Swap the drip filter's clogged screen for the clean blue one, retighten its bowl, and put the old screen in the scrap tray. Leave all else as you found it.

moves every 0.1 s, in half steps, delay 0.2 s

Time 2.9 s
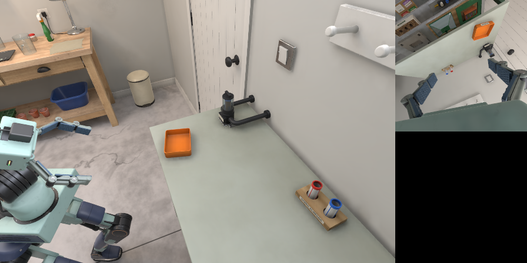C542 R424599348570563532474481595138e302556375

hold
B504500505
B513499517
B525498533
B536498547
B545499558
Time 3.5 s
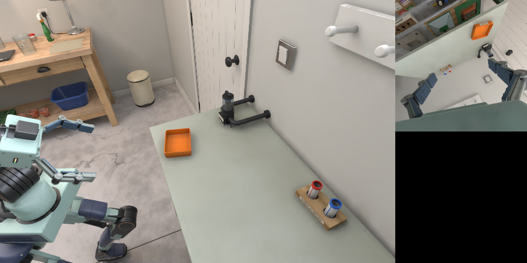C542 R429599352569563535470481593138e307556373

B550499565
B552499568
B551499567
B547499562
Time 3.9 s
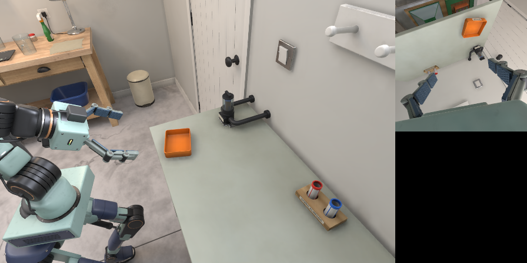C542 R450599369561564548453481586138e325556367

B538499550
B527499537
B516499523
hold
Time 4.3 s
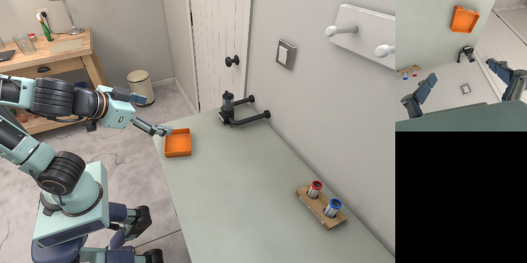C542 R465599387552564557440481577138e342556365

hold
hold
hold
hold
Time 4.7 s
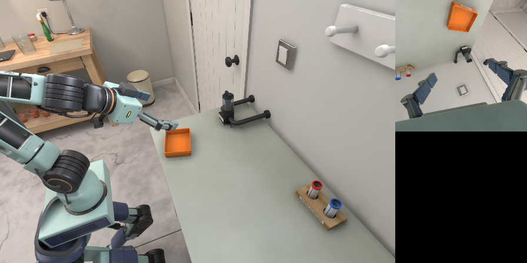C542 R465599389552564558439481576138e343556365

hold
R500496500
R500488500e500488500
R500476500e500474500
R500466500e500462500
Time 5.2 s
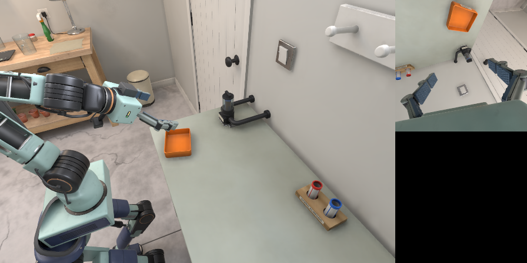C542 R465598389552563558439481576138e343555365

R500458500e500458500
R500450500e500456500
R500448500e500456500
R500452500e502458501
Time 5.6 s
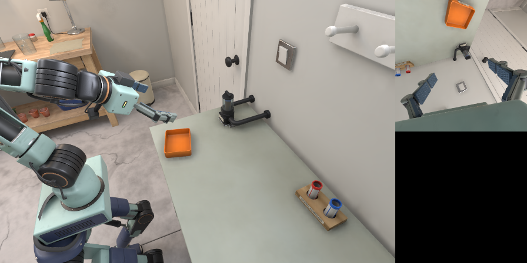C542 R465589389552563558439481576138e343547365

R500456500e502460501
R500462500e500460500
R500462500e500460500
R500460500e500458500
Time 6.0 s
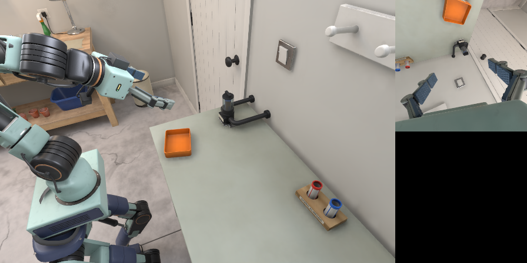C542 R465579389551564558439481576138e343538365

R500460500e500458500
R500458500e500458500
R500458500e500458500
R500458500e500458500
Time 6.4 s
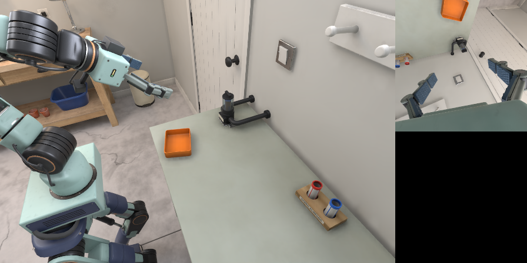C542 R465570389552563558439481576138e343528365

R500458500e501458498
R500462500e501460498
R500462500e500460500
R500462500e500460500
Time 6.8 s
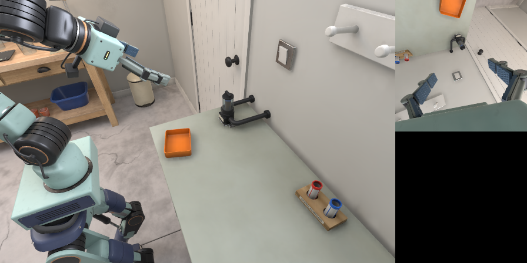C542 R465561389551564558439481576138e343519365

R500460500e500460500
R500458500e500458500
R500462500e500458500
R500470500e500458500
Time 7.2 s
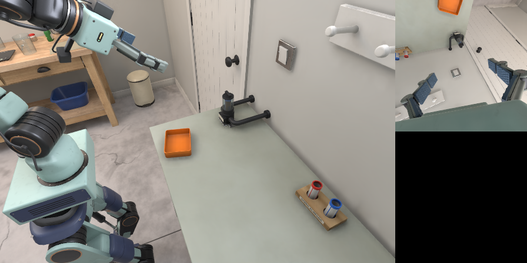C542 R465552389552564558439481576138e343510365

R500478500e501468498
Re501486498
hold
R500498500
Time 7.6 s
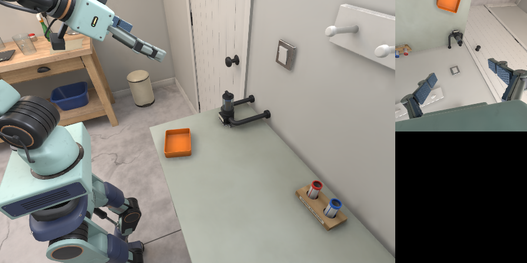C542 R465547389551564558439481576138e343504364

hold
hold
hold
Re498500492
Re496502479
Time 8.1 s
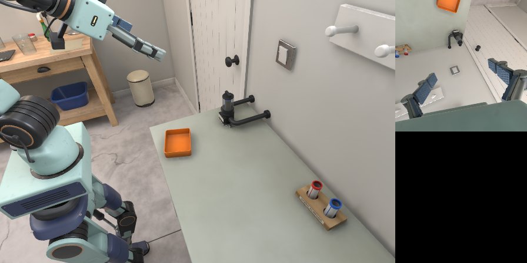C542 R465547389552563558439481576138e343504364

Re496504472
R502502501500500500460e498502471
R509512512494496499460e511496481
R522526527487490499460
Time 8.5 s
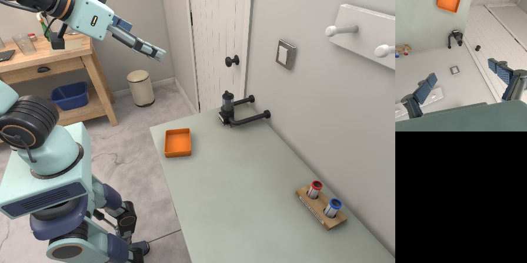C542 R465547389551563558439480576138e342504359

R537544543478484498460
R548558556470478499460e575470495
R552566561469476498460e589470490
R555566565469474498460e599472493
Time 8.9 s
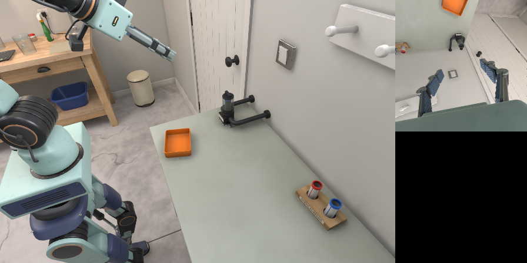C542 R472556397545572553430493571090e353500358

R554566566469474498472e605476506
R555566565469474498500
R555566565469472501500
R555566565471470502500
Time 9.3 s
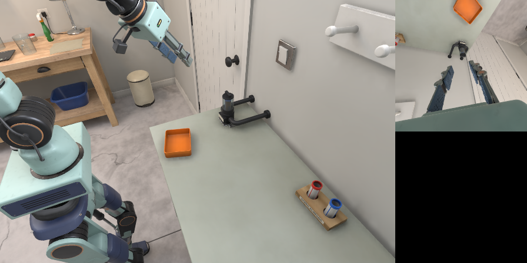C542 R484571411536583542417508555048e376494360

R553566564473470503500
R553566564473468503500
R553566564475468504500
R553566564476470505500
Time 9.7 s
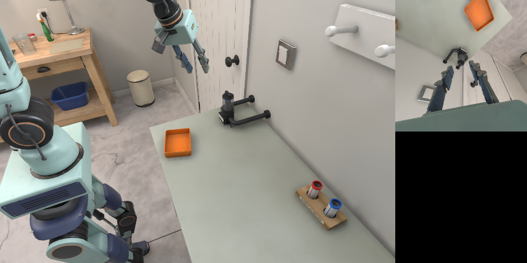C542 R496585426525592530406515531048e401496372

R555566565478468506500
R556564563480468507500
R556564563479466508500
R553566564479466508500
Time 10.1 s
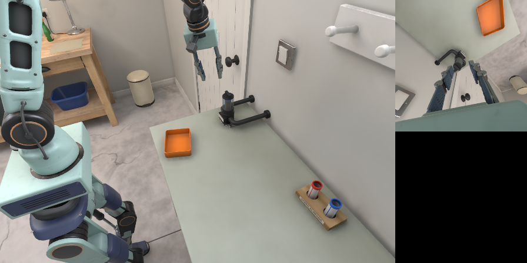C542 R508600440514597518401513505048e425507387

R552564565481468509500
R551560563482468510500
R543550549487474506500
R533536535491482504500
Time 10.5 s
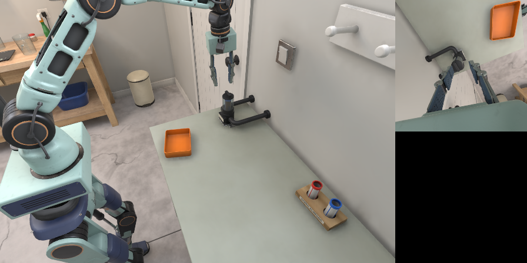C542 R520614454502600504402503478048e445530403

R517514519497490501500
R506504506
hold
hold
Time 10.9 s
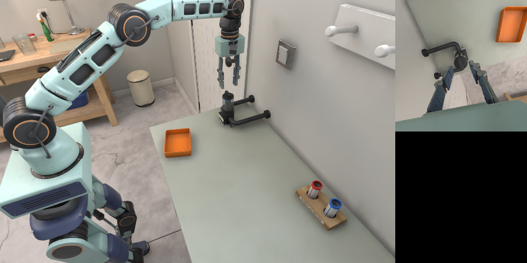C542 R524619458500600500405500470048e451543409

R501514505500500500480
R502530508500498500500
R502542508
R499546506500498500500
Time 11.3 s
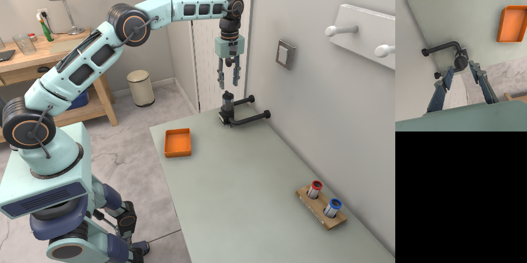C542 R524622459500600500405500469040e452544410

R498542503
R502530501
R500518500
hold
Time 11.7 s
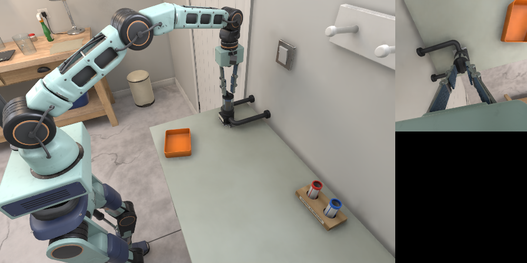C542 R524630460500600500405500468028e453547411

hold
hold
R501500498500500500472
R501500498500492500500
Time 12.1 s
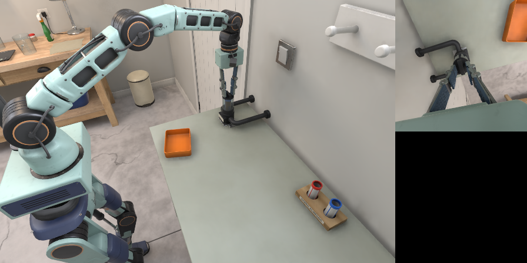C542 R524631460500600500405500468028e453547411

R500500500500454500500
R499500502500412500500
R502500501502392501500
R502498501502388501500
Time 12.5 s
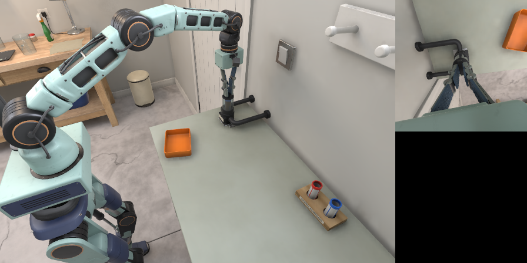C542 R524631460500600500421500439011e453547410

R502498501502388501500
R502498501502390501500
R500498500502388501500
R500498500502388501500
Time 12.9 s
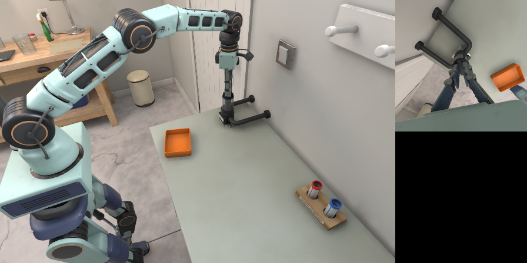C542 R524631460500600500492500400011e455547407

R500498500502390501500
R500498500501390503500
R500498500499388502500
R500498500500390500500
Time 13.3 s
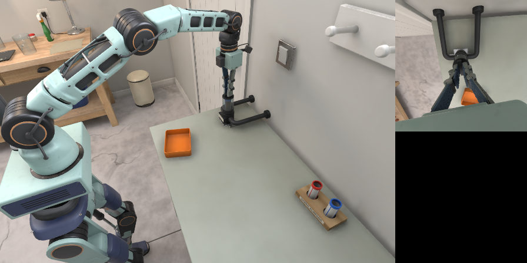C542 R524631460500600500568500427011e457548405

R500498500500390500500
R500498500500390500500
R502498501500390500500
R502498501500390500500
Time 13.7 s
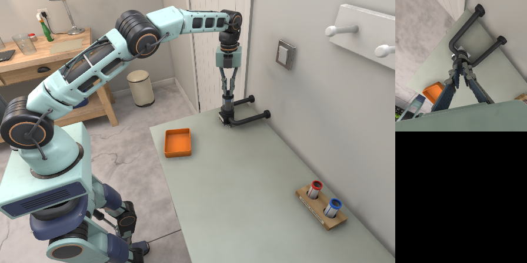C542 R524631460500600500600500501011e458548403

R502498501500390500500
R502498501500390500500
R502498501500388500500e513512487
R502498501499388502500
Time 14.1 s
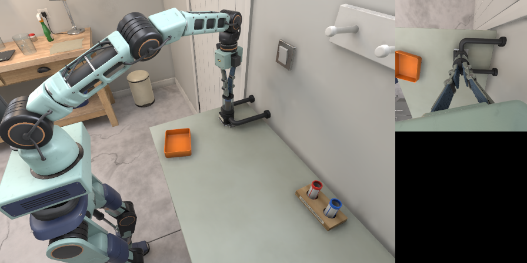C542 R524631460500600500567500574011e460550401

R502498501501390503500
R502498501502392501500
R502498501502392501500
R503498502502396501500
